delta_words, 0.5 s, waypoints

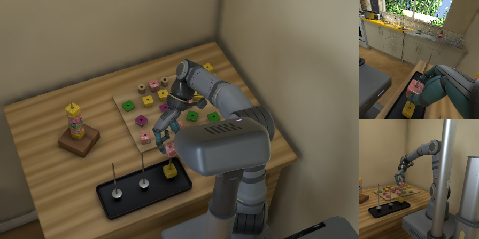R -5 1203 841, 21 86 -46, -91 0 -41, 16, tips 13 19 105, 13 58 105, 6 37 53. Base. Camera 1368, 1 79 62, 100 -2 0

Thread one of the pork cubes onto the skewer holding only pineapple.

R down 82 cw 1 close 15t501510498i501491498m500500500 B500500500
